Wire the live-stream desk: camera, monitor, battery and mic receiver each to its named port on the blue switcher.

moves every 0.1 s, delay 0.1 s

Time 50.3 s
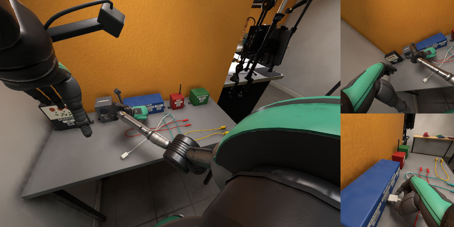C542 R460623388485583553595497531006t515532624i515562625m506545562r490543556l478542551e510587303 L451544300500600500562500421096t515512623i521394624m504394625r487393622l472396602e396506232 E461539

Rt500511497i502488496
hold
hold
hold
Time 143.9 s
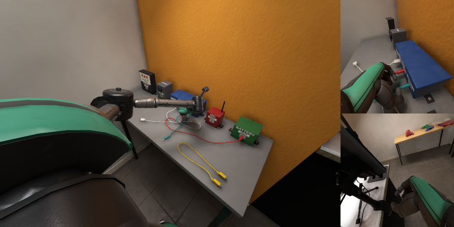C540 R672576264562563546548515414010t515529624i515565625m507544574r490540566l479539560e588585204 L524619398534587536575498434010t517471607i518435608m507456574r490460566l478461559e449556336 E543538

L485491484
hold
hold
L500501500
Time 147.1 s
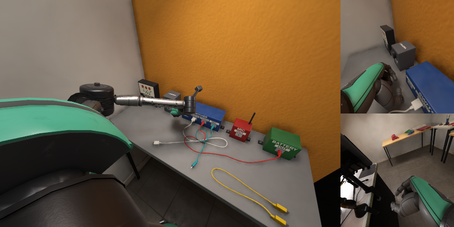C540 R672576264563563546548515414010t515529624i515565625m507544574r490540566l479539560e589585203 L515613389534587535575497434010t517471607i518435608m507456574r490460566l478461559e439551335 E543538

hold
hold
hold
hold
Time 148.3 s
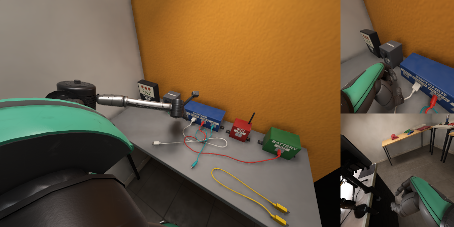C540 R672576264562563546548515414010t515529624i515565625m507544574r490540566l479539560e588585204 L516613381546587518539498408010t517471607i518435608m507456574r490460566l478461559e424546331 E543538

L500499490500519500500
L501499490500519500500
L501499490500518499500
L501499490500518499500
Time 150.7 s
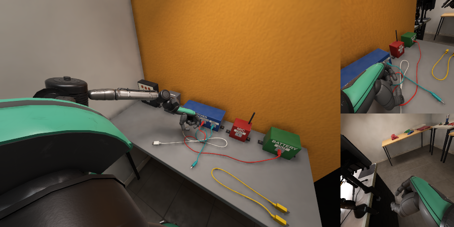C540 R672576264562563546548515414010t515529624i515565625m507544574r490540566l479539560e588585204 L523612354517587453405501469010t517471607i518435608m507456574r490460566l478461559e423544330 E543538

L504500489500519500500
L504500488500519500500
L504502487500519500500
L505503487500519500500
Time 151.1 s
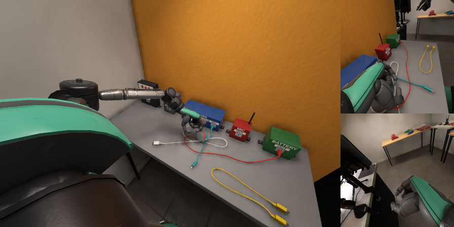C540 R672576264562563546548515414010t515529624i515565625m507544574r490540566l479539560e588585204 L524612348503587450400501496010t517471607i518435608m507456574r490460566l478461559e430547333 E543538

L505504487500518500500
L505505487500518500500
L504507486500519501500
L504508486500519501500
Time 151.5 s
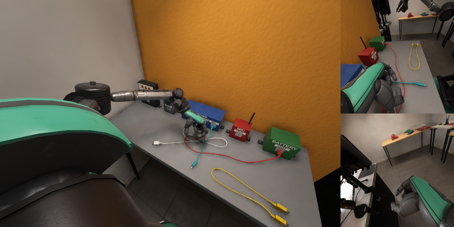C540 R672576264562563546548515414010t515529624i515565625m507544574r490540566l479539560e588585204 L525615343489587452403501523010t517471607i518435608m507456574r490460566l478461559e438551335 E543538

L505510485500518500500e523506504
L505511485500518500500e523506503
L505511484500519500500e524507503
L504512484500519500500e524508502
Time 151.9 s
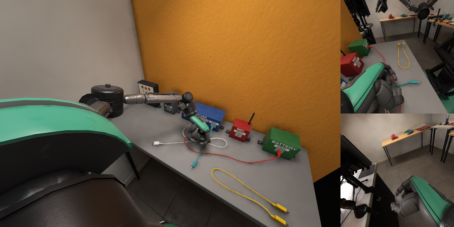C540 R672576264562563546548515414010t515529624i515565625m507544574r490540566l479539560e588586204 L527620337476587457413501549010t517471607i518435608m507456574r490460566l478461559e448554337 E543538

L505512484500519500500
L504511485500517500500
L502507490500511500500
hold
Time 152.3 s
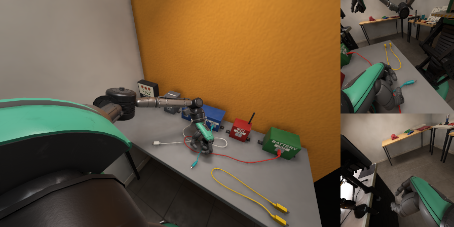C540 R672576264562563546548515414010t515529624i515565625m507544574r490540566l479539560e588585204 L528624331468587463426501567010t517471607i518435608m507456574r490460566l478461559e455557336 E543538

hold
hold
L495506490500501500500
L489512480499502500500
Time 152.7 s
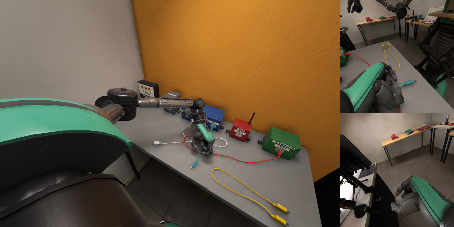C540 R672576264562563546548515414010t515529624i515565625m507544574r490540566l479539560e588585204 L527625330467587464427501569010t517471607i518435608m507456574r490460566l478461559e455557336 E543538

L486515477499502500500
L488514480
L492515487500501500500
L495515494
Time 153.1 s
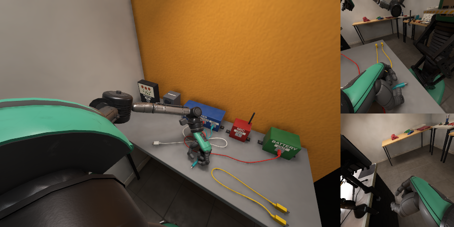C540 R672576264562563546548515414010t515529624i515565625m507544574r490540566l479539560e588586204 L523631322466587464429501570010t517471607i518435608m507456574r490460566l478461559e451560335 E543538

L498513498
L500510500
L500505500
hold
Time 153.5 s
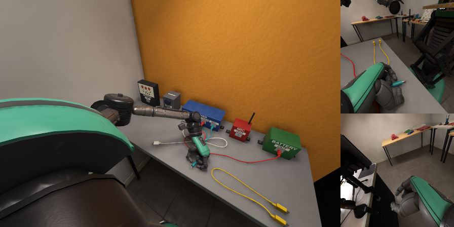C540 R672576264562563546548515414010t515529624i515565625m507544574r490540566l479539560e588585204 L522635321466587464429501570010t518471606i518435608m507456574r490460566l478461559e451561334 E543538

hold
Li500499500
Lt499498500i500503500
Lt499495500i500505500
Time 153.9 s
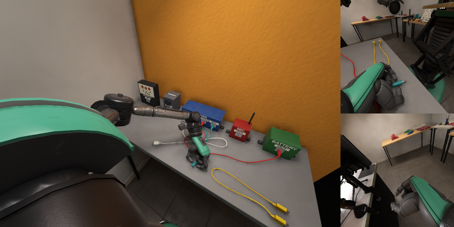C540 R672576264562563546548515414010t515529624i515565625m507544574r490540566l479539560e588586204 L522635321466587464429501570010t518471606i518436608m507456574r490460566l478461559e451561334 E543538

hold
Li501505500
L500502500i501505500
Lt500498500
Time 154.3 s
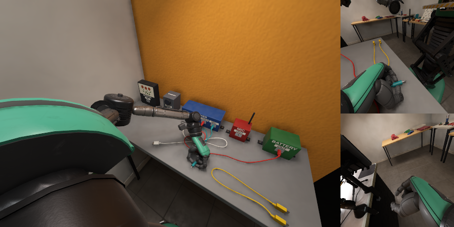C540 R672576264562563546548515414010t515529624i515565625m507544574r490540566l479539560e588586204 L522635322466587464429501570002t518467606i519442608m507456574r490460566l478461559e451561335 E543538

Lt500502500i499500500
Lt499499499i500502499r500500499l501500499
Lt500497498i501504498m500500497r500500497l501500497
Lt500495498
L500500500m500500497r500500497l501500497
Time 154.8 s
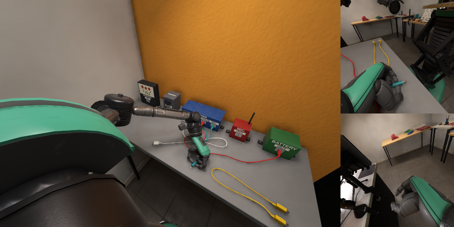C540 R672576264562563546548515414010t515529624i515565625m507544574r490540566l479539560e588585204 L522636322466587464429501570001t519466605i519444607m507456571r490460563l479461557e452561334 E543538

L500492500t500495499i501506498m500500497r500500497l501499497e498494502
L500483500m500500497e496489504
L500477500t500497499i500504498m500500497r500500497l500500498
L499479500t500498499i500502499m500500497l500500498
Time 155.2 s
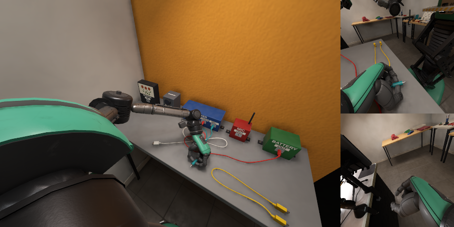C540 R672576264562563546548515414010t515529624i515565625m507544574r490540566l479539560e588585204 L522630321466587464429501570001t518466606i519444608m507456568r490460560l479460554e450558335 E543538

L500486500r500499498l500499499
Ll500499500
hold
hold
L503498501500492500500t500496498i500505497m500500501r499499500
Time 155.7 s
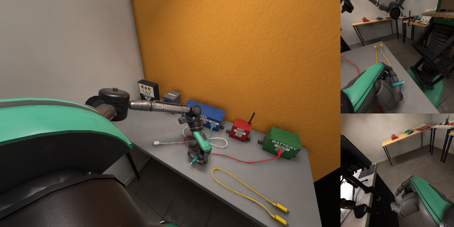C540 R672576264562563546548515414010t515529624i515565625m507544574r490540566l479539560e588585204 L522626321466587464429501570001t518466606i519443608m507456566r490459558l479459553e449557336 E543538

L505496502500484500500t501494497i501507496m500500499r499499499l500500499
L506495503500481500500m500499498l500499499
L506495504500481500500t501493497r500499498l500499498
L506495504500481500500i501507497m500499498
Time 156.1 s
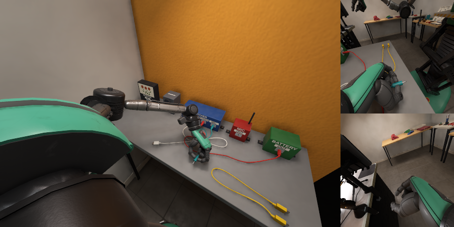C540 R672576264562563546548515414010t515529624i515565625m507544574r490540566l479539560e588585204 L525625322474587457416501554001t518466606i519444607m507455565r490458558l478459552e443556335 E543538

L506494503500481500500
L506495502500480500500r500499499
L506495503500480500500
L506495503501481500500
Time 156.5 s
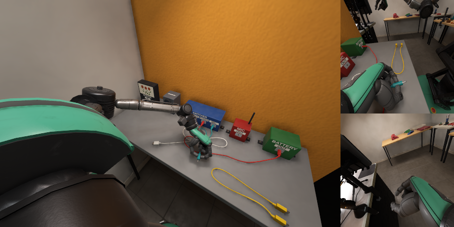C540 R672576264562563546548515414010t515529624i515565625m507544574r490540566l479539560e588585204 L528623323487586451404501527001t518466606i519444608m507455563r490457556l478458551e435553334 E543538

L506495503501481500500
L506496502500481500500e487490497
L506496502500481499500
L506496503501481499500
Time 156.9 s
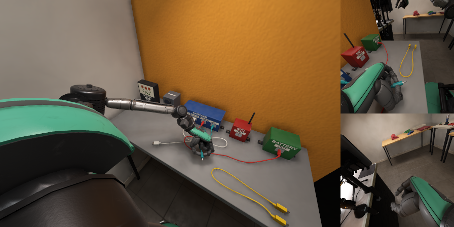C540 R672576264562563546548515414010t515529624i515565625m507544574r490540566l479539560e588585204 L531621324501586450400500500001t518466606i519444608m507455563r490457556l478458551e430550333 E543538

L506497502500481500500
L507497503500481500500
L507498503500481500500
L507498502500481500500
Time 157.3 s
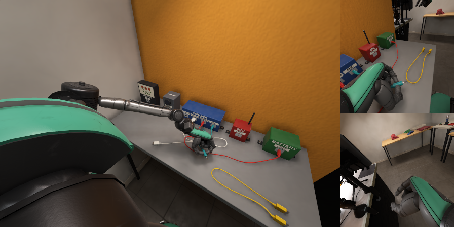C540 R672577264562563546548515414010t515529624i515565625m507544574r490540566l479539560e588586204 L534620326515587452404501472001t518466606i519444608m507455563r490457556l478458551e426547331 E543538

L507498502500481501500
L508498502500481500500
L508499502500481500500
L508500501500480500500
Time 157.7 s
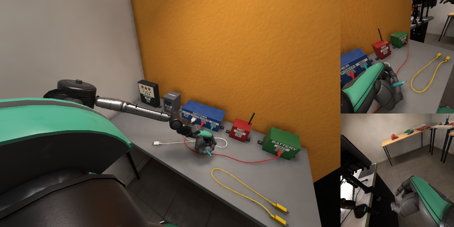C540 R672577264562563546548515414010t515529624i515565625m507544574r490540566l479539560e588586204 L538619327527586457415500447001t518466606i519444608m507455563r490457556l478458551e425547331 E543538

L509499502501480500500
L509499503501480500500
L509500503500480500500
L509500502500480500500
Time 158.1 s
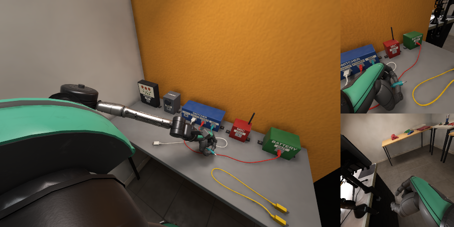C540 R672576264562563546548515414010t515529624i515565625m507544574r490540566l479539560e588586204 L542619328537587467433500425001t518466606i519444608m507455563r490457556l478458551e427552331 E543538

L509499502500480500500e512512502
L509499502500481500500e514512503
L509499503501481500500e516514503
L508501501500481500500
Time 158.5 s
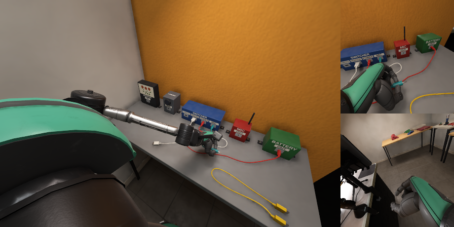C540 R672576264562563546548515414010t515529624i515565625m507544574r490540566l479539560e588586204 L546619329545587478457499410001t518466606i519444608m507455563r490457556l478458551e432557331 E543538

L509499501500481500500t501492497i501508496
L509500501500481501500
L509500501500481501500t501493497i501507496
L510500501500481500500
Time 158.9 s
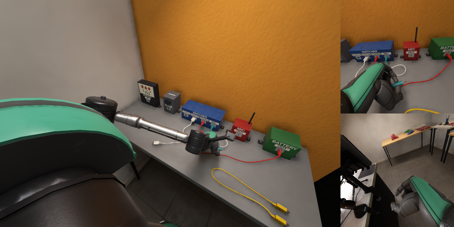C540 R672576264562563546548515414010t515529624i515565625m507544574r490540566l479539560e588585204 L550619330549587491484499401001t518465606i519445608m507455563r490457556l478458551e441564331 E543538

L510500502501481500500t501492496
L510501501501481501500t501493497e531515497
L510500501500481501500e532513496
L511500502500481500500e532513494
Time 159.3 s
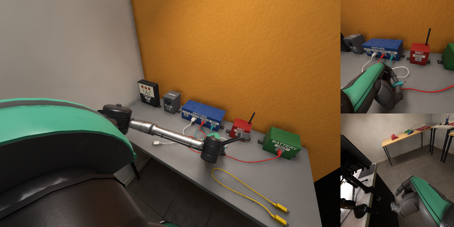C540 R672576264562563546548515414010t515529624i515565625m507544574r490540566l479539560e588585204 L554619332549587505512499401001t518466606i519445608m507455563r490457556l478458551e454571330 E543538

L511501502500480500500e532513491
L511502502500480500500e532513490
L511502501500481501500e532511489
L511503501500481501500
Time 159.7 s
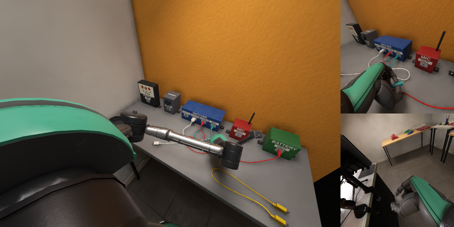C540 R672576264562563546548515414010t515529624i515565625m507544574r490540566l479539560e588586204 L558620333546587518539498408001t518466606i519445608m507455563r490457556l478458551e467577326 E543538

L513502502500481500500
L512504502500481500500
L512504502500481500500
L513503502500481500500
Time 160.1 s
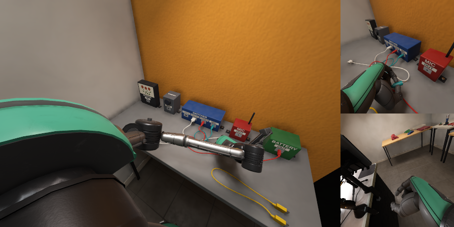C540 R672576264562563546548515414010t515529624i515565625m507544574r490540566l479539560e588585204 L563622334538588529563498423001t518466606i519445608m507455563r490457556l478458551e481580319 E543538

L513503503501481500500
L513504503500481500500e534492487
L512504502500483500500e533482494
L508501502500489500500t501492496e521485498
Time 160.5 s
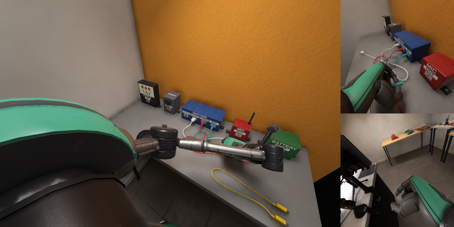C540 R672576264562563546548515414010t515529624i515565625m507544574r490540566l479539560e588585204 L568624336528588538582498443001t518466606i519445608m507455563r490457556l478458551e495577313 E543538

Lt501491495i502509494
Lt501492496i502508495m500500499
Lt501493497i502507496
Li501507496
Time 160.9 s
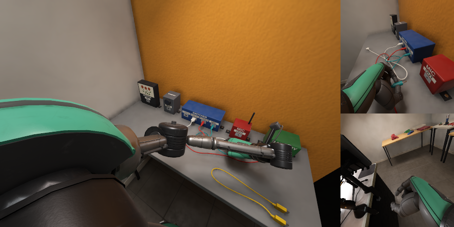C540 R672576264562563546548515414010t515529624i515565625m507544574r490540566l479539560e588585204 L570624336526588540586498449001t518466606i519444608m507455563r490457556l478458551e497576313 E543538

hold
L501500501
L507502510499500501500
L515503520498500502500
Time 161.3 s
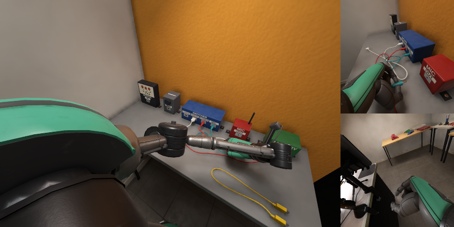C540 R672576264562563546548515414010t515529624i515565625m507544574r490540566l479539560e588585204 L570624337526588540586498448001t518466606i519445608m507455562r490457556l478458551e498575313 E543538

L518504524498500502500t501492496
L516503522498500501500t501491495i502509494
L512503518t501489494i502510493
L509503513t501488493i502512492
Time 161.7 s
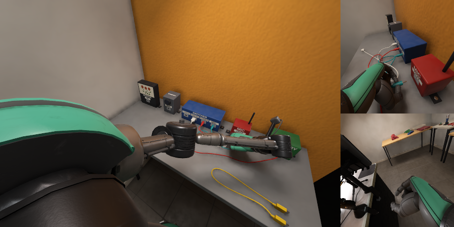C540 R672576264562563546548515414010t515529624i515565625m507544574r490540566l479539560e588585204 L577626346523590537586499449001t518465606i519445608m507455562r490457556l478458551e505571309 E543538

L505502507500500500500t502486493i503513492
Lt501487493i502512492
Lt501492496i500508495r500500499l500500499
Lt501493497i501507496
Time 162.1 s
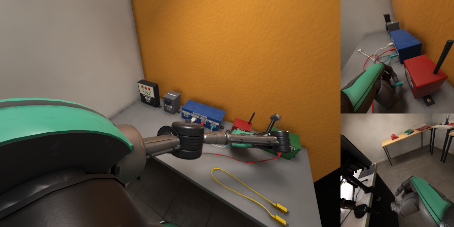C540 R672576264562563546548515414010t515529624i515565625m507544574r490540566l479539560e588585204 L579627348523590537586499449001t518465606i519445608m507455562r490457556l478458551e507569308 E543538

hold
L500500501
L501500502496501502500
L502500504493501503500e508489499
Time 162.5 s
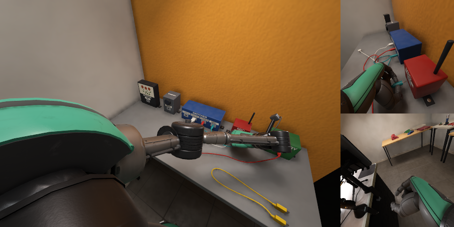C540 R672576264562563546548515414010t515529624i515565625m507544574r490540566l479539560e588585204 L579627349523590537586499449001t518465606i519445608m507455562r490457555l478458550e508569307 E543538

L503499504495501502500e509488500
L503499504i502508495l501500501e507491499
L502499503i502507496e505495500
L502499504500500500500i501508495e504495499
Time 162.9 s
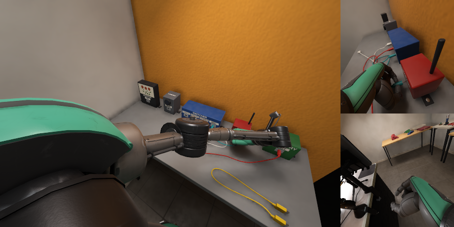C540 R672577264562563546548515414010t515529624i515565625m507544574r490540566l479539560e588586204 L580628350521593531585498448001t518465606i519444608m507455562r490457555l478458551e511565307 E543538

Lt501491496i501509494
Lt502489495i502511493
Lt503488494i503512492
Lt503486493i503513491
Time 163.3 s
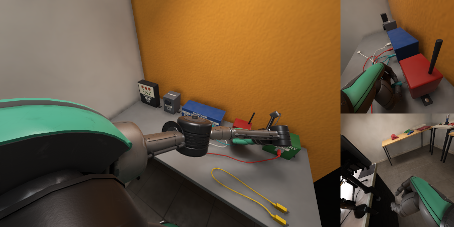C539 R672576264562563546548515414010t515529624i515565625m507544574r490540566l479539560e588586204 L580627350521593531585498448001t517465606i519444608m507455562r490457555l478458551e511565307 E543538

L500500502t503485492i503515490
L498500498
L496500495
L496500495t501487493i502513491
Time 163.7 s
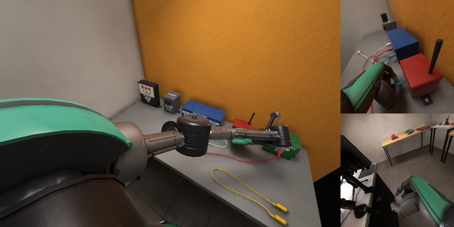C540 R672576264562563546548515414010t515529624i515565625m507544574r490540566l479539560e588586204 L580627349521593531585498448000t519465606i519445608m507455562r490457555l478458551e510565308 E543538

Lt501492496i501509494
Lt501494497i501507496
hold
L500500500
